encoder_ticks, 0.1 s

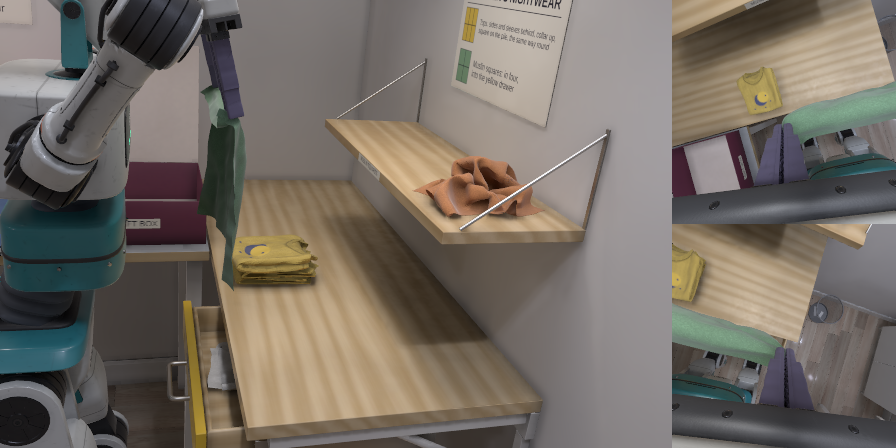R joints 147 36 -89 108 -49 109 -113, 309 -158 1286, 24 -10 -97, 14 -98 14, 2. L joints 145 28 -86 103 -49 108 -108, 310 109 1287, 24 10 -97, -14 -98 -13, 2. Torso joints 390. Base. Camera 185 -1171 1504, 27 89 -36, 96 -25 9
3726,2462,1037,3272,1492,3293,762,2,3698,2366,1070,3225,1488,3276,817,2,390,0,0,2048

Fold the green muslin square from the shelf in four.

3726,2462,1037,3272,1492,3293,762,5,3698,2366,1070,3225,1488,3277,817,3,390,0,0,2048
